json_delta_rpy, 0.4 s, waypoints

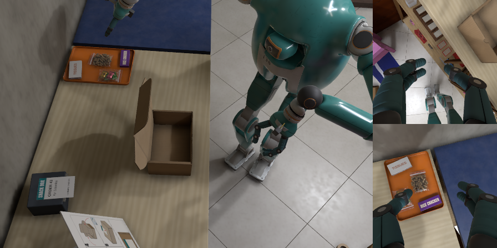R 420 -630 177, 13 -48 -87, -92 -39 8, 90, tips 0 -54 146, 12 53 147, -12 53 146. L 488 158 151, 41 -23 -88, -8 -97 21, 35, tips 0 27 145, 12 -25 146, -12 -26 146. Base. Camera 1180 355 1171, -47 -35 -81, -65 76 4

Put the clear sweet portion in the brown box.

{"right": {"position": {"x": 1.0, "y": 0.0, "z": -0.3}, "thumb": {"thumb_x": 0.0, "thumb_y": 0.3, "thumb_z": -0.1}, "index": {"index_x": 0.0, "index_y": 0.3, "index_z": 0.0}, "middle": {"middle_x": 0.0, "middle_y": 0.5, "middle_z": 0.3}}, "left": {"position": {"x": 0.9, "y": 0.1, "z": -0.5}, "rotation": {"roll": 0.1, "pitch": 0.1, "yaw": 0.0}, "thumb": {"thumb_x": 0.0, "thumb_y": 0.3, "thumb_z": 0.0}, "index": {"index_x": 0.0, "index_y": 0.0, "index_z": -0.1}, "middle": {"middle_x": 0.0, "middle_y": -0.1, "middle_z": -0.1}}, "base": {"forward": -14.9, "left": -40.3, "turn_left": 5.6}}
